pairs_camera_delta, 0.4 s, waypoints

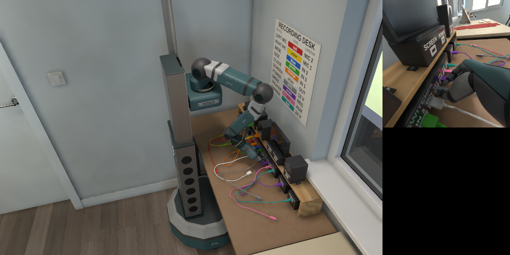R 408 175 1649, 77 38 51, 17 66 -74, 6, tips 14 33 124, 15 64 125, 7 45 62. Base. Camera 1219, -9 -79 -60

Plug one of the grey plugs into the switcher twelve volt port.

position x=-8 y=+3 z=-32 rotation rx=+0.4 ry=+3.4 rz=+2.7 grip=+2 thumb thumb_x=+0 thumb_y=-1 thumb_z=+0 index index_x=-1 index_y=+2 index_z=+0 middle middle_x=+0 middle_y=+0 middle_z=+2 | base forward=+0 left=+0 turn_left=+0.0
